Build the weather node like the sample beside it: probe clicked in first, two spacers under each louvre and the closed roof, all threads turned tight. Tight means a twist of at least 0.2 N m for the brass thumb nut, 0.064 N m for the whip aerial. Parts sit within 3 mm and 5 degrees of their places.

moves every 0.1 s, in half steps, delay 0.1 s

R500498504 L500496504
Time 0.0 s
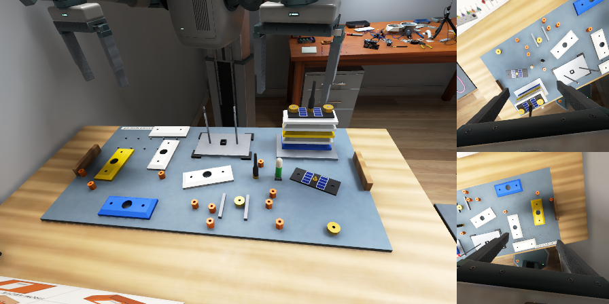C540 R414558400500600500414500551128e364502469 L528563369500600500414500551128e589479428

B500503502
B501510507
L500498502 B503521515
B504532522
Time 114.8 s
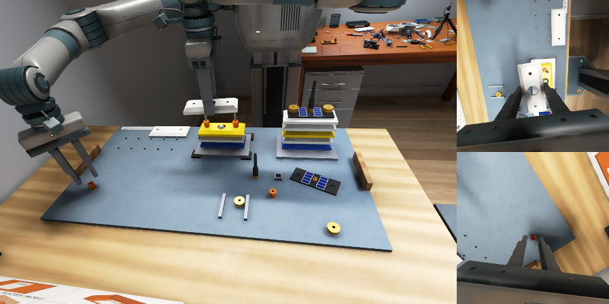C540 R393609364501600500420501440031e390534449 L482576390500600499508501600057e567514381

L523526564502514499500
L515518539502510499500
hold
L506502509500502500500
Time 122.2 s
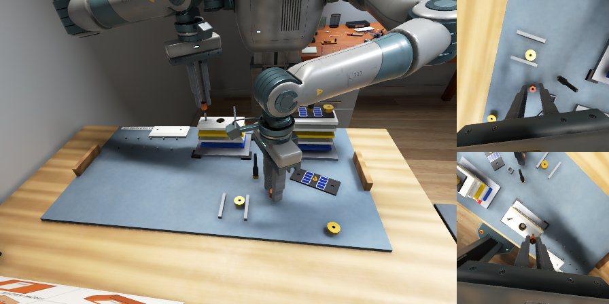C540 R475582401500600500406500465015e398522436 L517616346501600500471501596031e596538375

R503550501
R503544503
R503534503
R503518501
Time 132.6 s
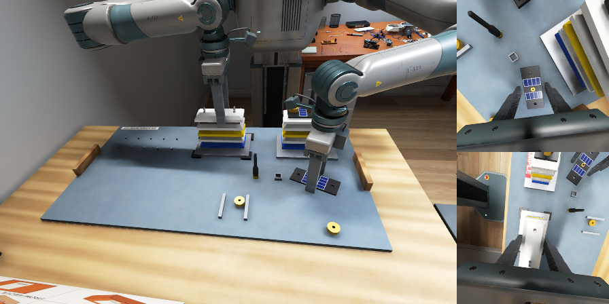C540 R488591399500600500484500401057e408529425 L545619356500600500555500583063e627540379

hold
hold
R501502502 L501500502500500500475
R501504502
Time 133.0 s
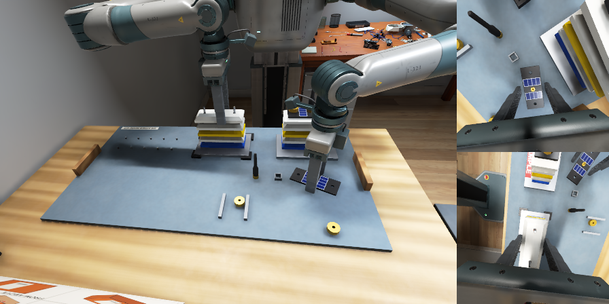C540 R488591399500600500484500401057e408529425 L545619356500600500555500583063e627540379

hold
R501502502500500500513
hold
hold
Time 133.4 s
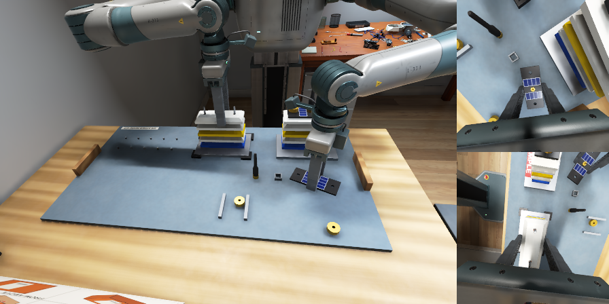C540 R488592399500600500484500401058e408529425 L545619356500600500555500584047e627540379

hold
L501498502
L501490502
R501494502 L501480502498500501500
R501474502e505478496 L501462502
R501454502 L498446505e496468495
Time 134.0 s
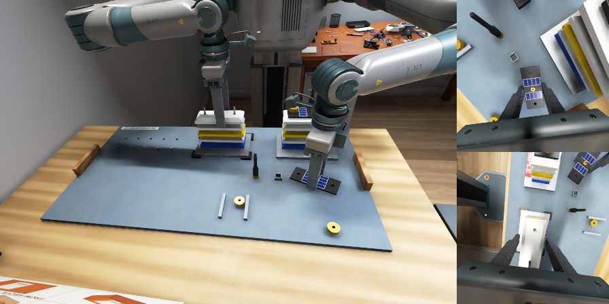C540 R488592399500600500484500401070e408529425 L545617355500600500555500584047e627540379

R503442501 L486432514500496500500
R500444494 L471422524500494500500
R493462472 L451418539500490500500
R484480442 L435416549500488500500
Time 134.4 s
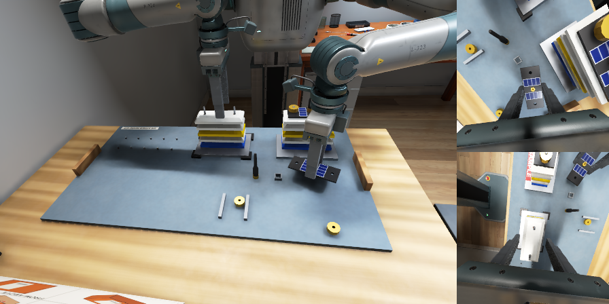C540 R488585399500600500484500401070e408523425 L544609357500600499554501584047e626535378

R473492410 L427416555500486500500
R466498387 L423418560502484499500
R463504373 L424418562502484499500
R463510368e517508483 L422418563503484501500e424452491
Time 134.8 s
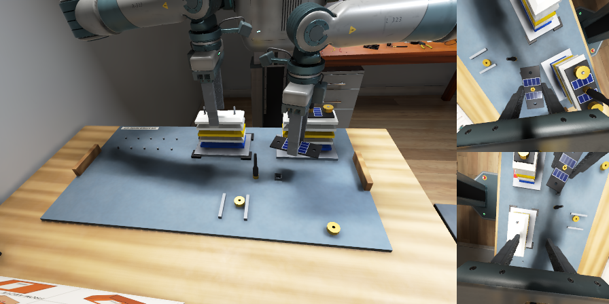C540 R484583384500600501484501401070e409523424 L531594366500600499547501588047e618528376

R463518366e534510467 L422418563501484502500
R463522366 L420420564501484502500
R463526366 L418426565500484500500
R463526368 L416436565500482500500
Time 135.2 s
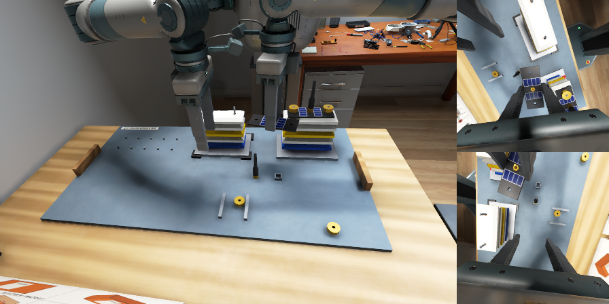C540 R478586363501600501484502401070e414524420 L519582375500600500539500592047e606520375

R464524375 L411450569500482500500
R467522384 L408464573500480500500
R473518405 L407484575500482500500
R480514428 L408500573501482502500e403490517
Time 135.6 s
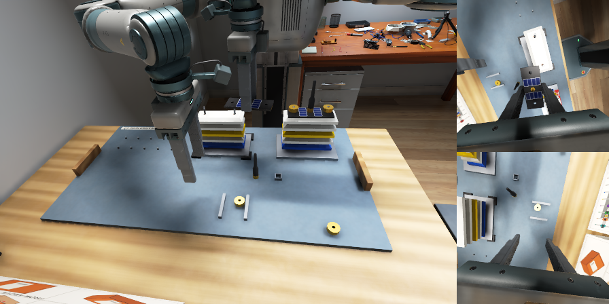C540 R473589346501600502484502401070e422526413 L506575384500600500530500595047e590514375

R489508457 L415516568501482502500e410500518
L425526560501484502500e417514518
L438530550501486502500e435518515
L453526538e447522512
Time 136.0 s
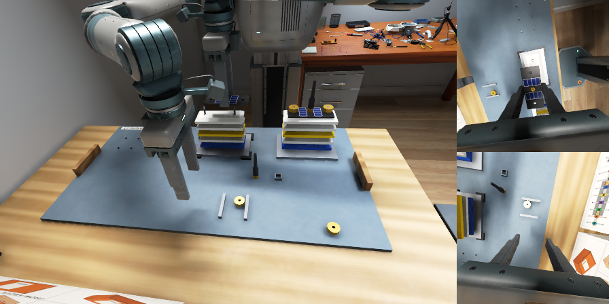C540 R470591336501600501484501401070e428527410 L492576395500600500521500598047e575513378

L473516524498494501500
hold
L498502505
hold
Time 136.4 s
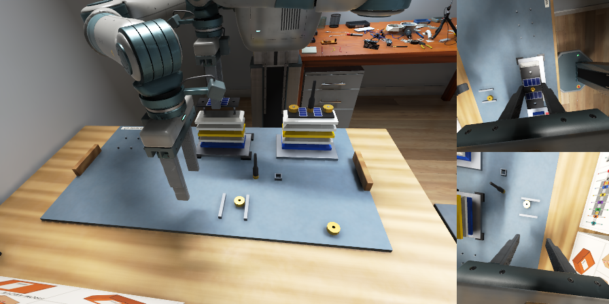C540 R470591336500600500484500401070e428526410 L486580400500600499516501599047e568515380

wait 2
L503502501
L503506501503500501500
L503510501
L503512501
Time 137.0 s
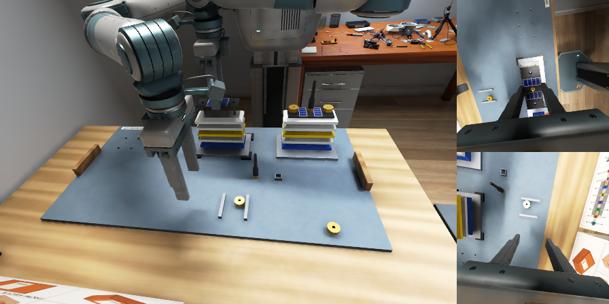C540 R470591336500600500484500401070e428527410 L486580400500600500516500599047e568516380

L503514503
L503518503
L503524503
L503528501
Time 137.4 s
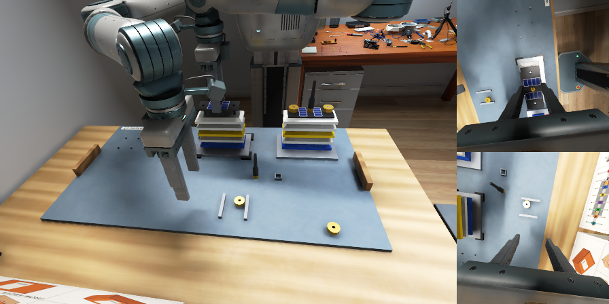C540 R470591336500600500484500401070e428527410 L486583400500600501516499599047e569518380

L503530501
L503526501
hold
hold
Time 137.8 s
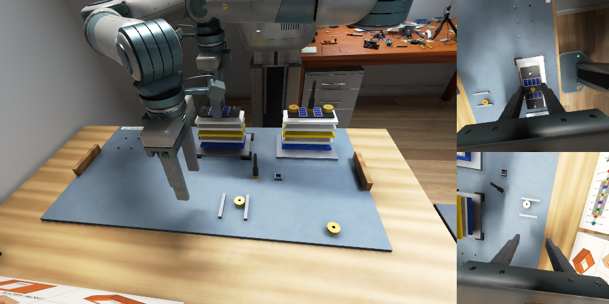C540 R470591336500600500484500401070e428527410 L486588400500600501516499599047e569521380

hold
L501500504500500500513
hold
hold
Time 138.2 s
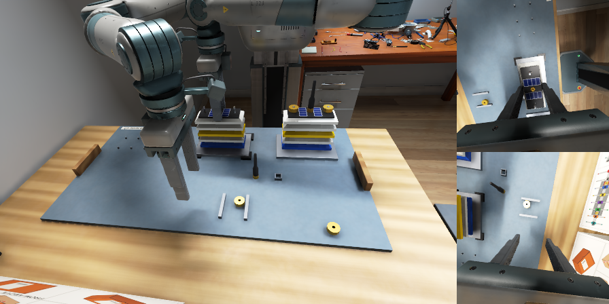C540 R470591336500600500484500401070e428526410 L486589400500600500516500599061e569522380

L503498501
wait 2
L503494501
L503476501
L504454499
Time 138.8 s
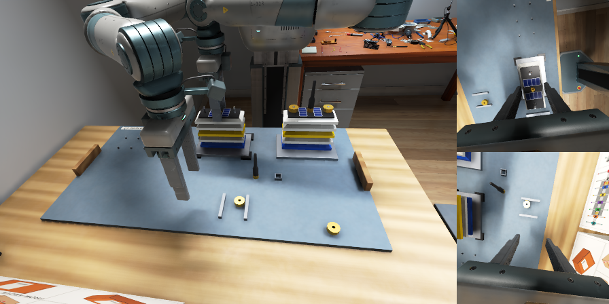C540 R470591336500600500484500401070e428527410 L486589400500600501516499599060e569522380

L514446486
L528450467498500501480
L551468437
L570484410
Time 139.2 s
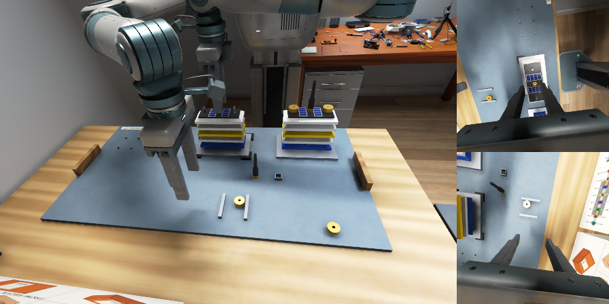C540 R470591336500600500484500401070e428527410 L488581397500600500516500599040e570518379

L584504392e595506480
L588522386e594514482
L588536386
R503498503498500501470 L586544386
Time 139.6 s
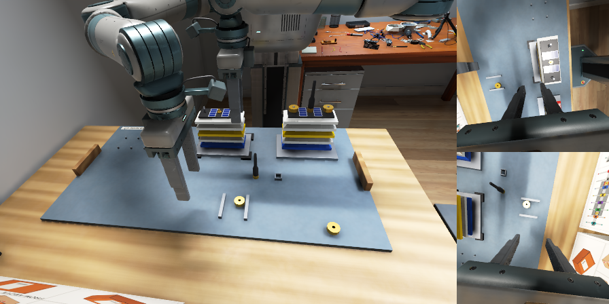C540 R470591336500600500484500401070e428527410 L500582380499600500516500599040e584518376

R513506506 L587550388
R526516507 L589554388
R538524509e521512487 L589554388
R545528510e523510487 L588554386
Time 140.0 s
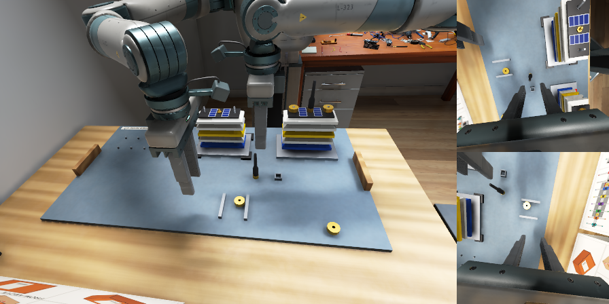C540 R472593336500600499484499401040e428528410 L513590362499600501516500599040e597523375

R553534514e526518485 L586554386
R560540515e530522484 L586554386
R563542518e534530482 L586554386
R562544516e536528482 L587554388
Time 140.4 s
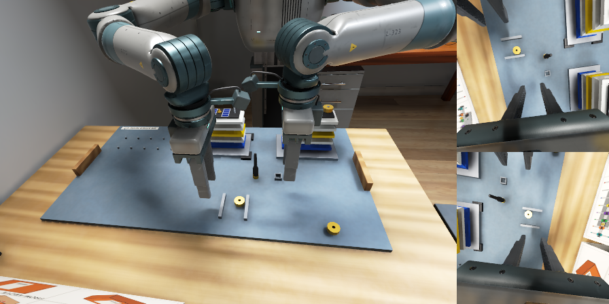C540 R480598338500600500484499401040e430530408 L527599344500600501516499599040e606528375

R560540515 L583550390
R557538514 L578548398
R548532513 L564538417
R541528512 L549528438
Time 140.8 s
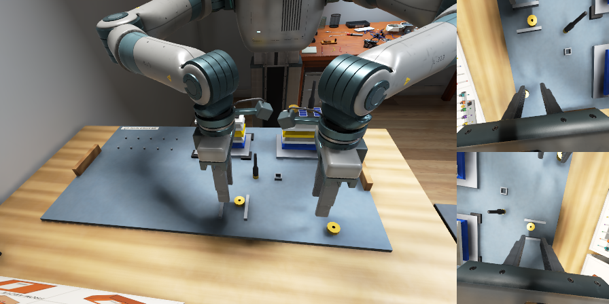C540 R490605340500600500484499401040e435534406 L540607326499600501516499599040e610532375

R534522510 L529516465
R527518509
R518512508
hold
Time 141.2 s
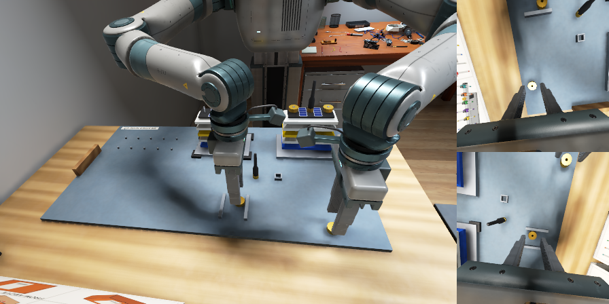C540 R495609341500600499484499401040e438536405 L545610320499600501516500599040e610535375

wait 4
R501496502
L498496501
hold
R501498502
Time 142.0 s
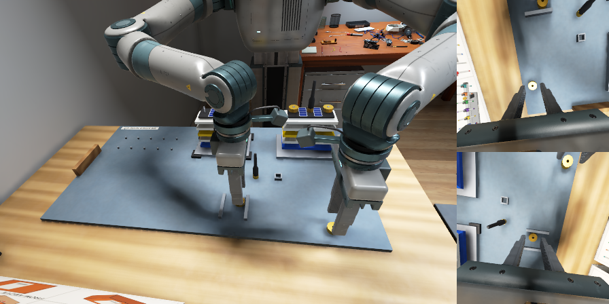C540 R496610341500600499484499401040e438537405 L545610320500600500516500599040e610535375

L499498503
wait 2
R499512503
R499524503502498499500
R499536503
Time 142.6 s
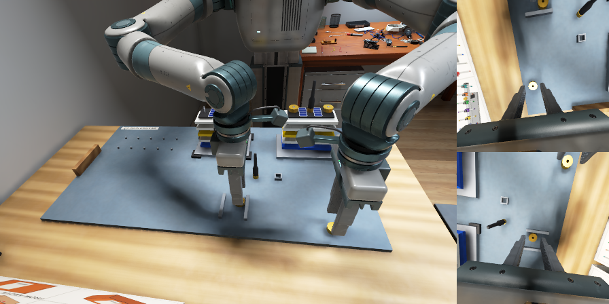C540 R496610341500600499484499401040e439537405 L544610320500600500516500599040e609534375

R500538500
R500532500
R499524503
hold
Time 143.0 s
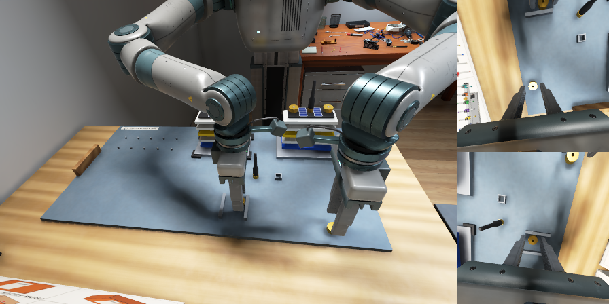C540 R496616341500600501485501401040e440541405 L544610320500600500516500599040e609534375

hold
hold
R501498502
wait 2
R501498502500500500475
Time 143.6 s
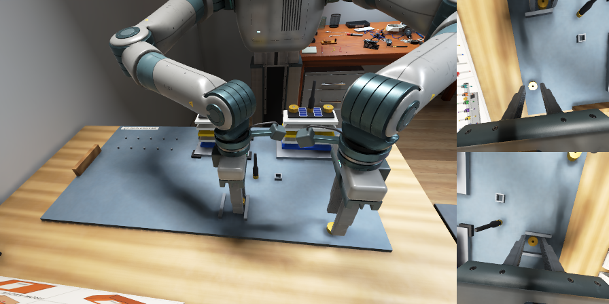C540 R496618341500600500485500401040e439542405 L544610320500600500516500599040e609534375

hold
hold
hold
R501492502
R499482503498500501500
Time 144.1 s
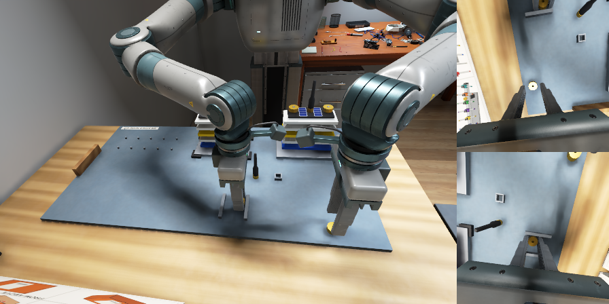C540 R496618341500600500485501401024e440542405 L544610320500600500516500599040e609534375

R501462502
R499438503
R495420521500484500500e482456503
R484410552500450500500e455446516
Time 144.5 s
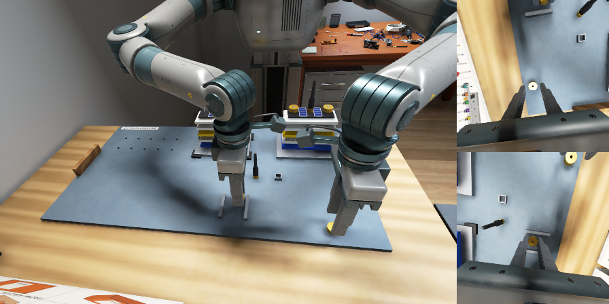C540 R496612341500600500485500401024e439539405 L544610320500600500516500599040e609534375

R474410586501416502500
R463414609501392502500
R460418623503380501500
R457420626503376501500
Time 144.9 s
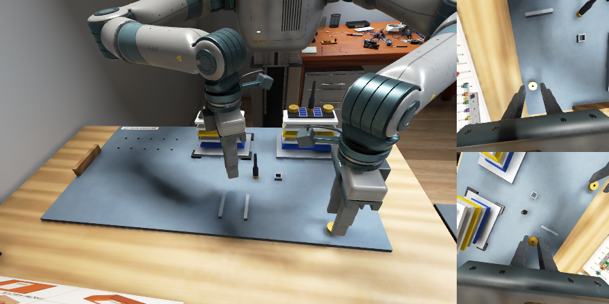C540 R492598353499600499527499404024e429531409 L544610320499600500516500599040e609535375

R458420628504374500500
R458420628504372500500e423460560 Le492504501
R458420628503372501500e427458561 Le491502499
R458422628503372501500e429462565
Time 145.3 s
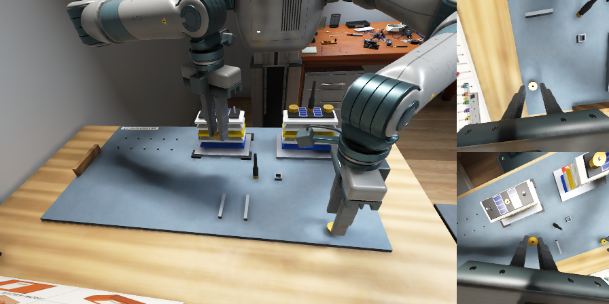C540 R485586373500600499582500443024e416525418 L544610320499600500516500599040e609535375

R459436626503374501500e433472565
R461458620503380501500
R467484608503394501500
R474506586503414501500
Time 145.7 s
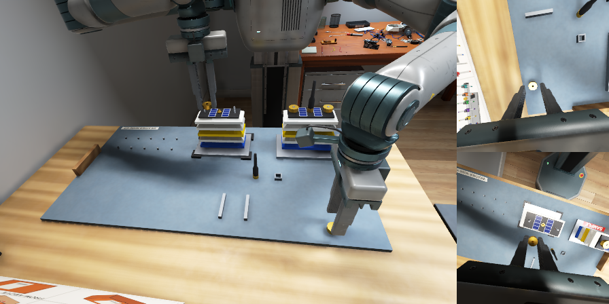C540 R479577390500600499600500498024e404519429 L544610320500600500516500599040e609534375

R483514560503440501500
R492512533
hold
hold
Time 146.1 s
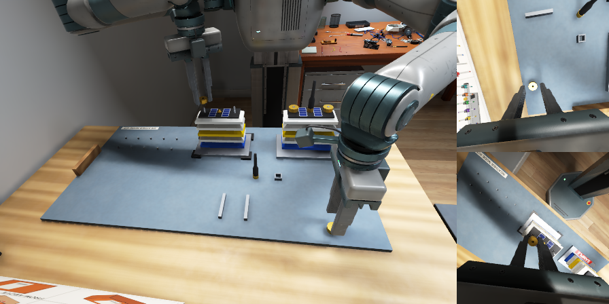C540 R475578401500600499593501538024e399521435 L544610320500600500516500599040e609534375

hold
hold
R501504502 L503508503
R501508502502500499500 L503520503
R501514502 L503532503
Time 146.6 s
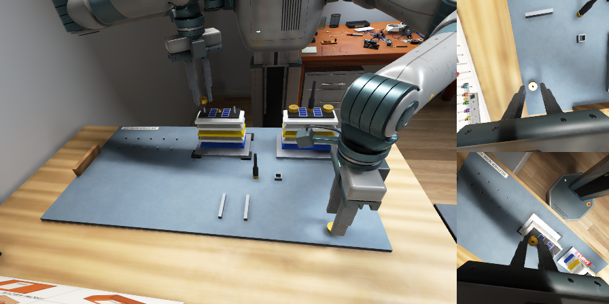C540 R475579401500600500592501538024e399521435 L544611320500600500516500599040e609534375

R501514502 L503534501
R501516502 L503530501499500498500
R501514504 L503522503
R501510504
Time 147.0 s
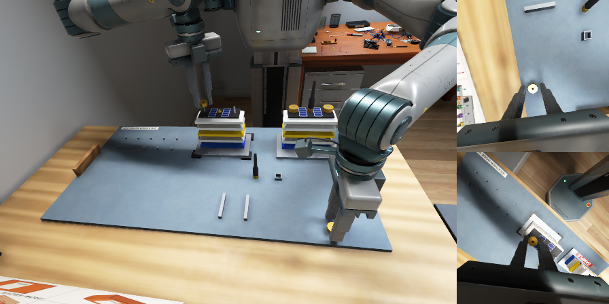C540 R475581401500600501592500538024e399523435 L544616320500600500516500599040e609537376

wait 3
L501498502
hold
R503502501
R503506501
